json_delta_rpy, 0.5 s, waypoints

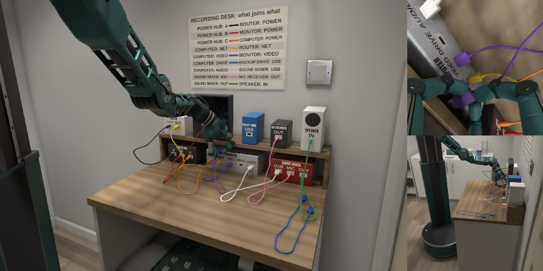R 396 509 85, 17 25 -95, -99 7 -16, 15, tips 0 -20 137, 7 4 131, -17 10 137. Base. Camera 261 -478 430, 8 96 -26, 100 -8 -2

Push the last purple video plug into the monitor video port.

{"arm": {"position": {"x": 0.5, "y": 0.2, "z": 4.0}, "rotation": {"roll": 0.3, "pitch": 0.3, "yaw": -0.2}, "grip": 0.00, "thumb": {"thumb_x": 0.0, "thumb_y": 8.7, "thumb_z": -5.3}, "index": {"index_x": 0.1, "index_y": -0.4, "index_z": 0.1}, "middle": {"middle_x": 11.1, "middle_y": -7.1, "middle_z": -7.5}}}
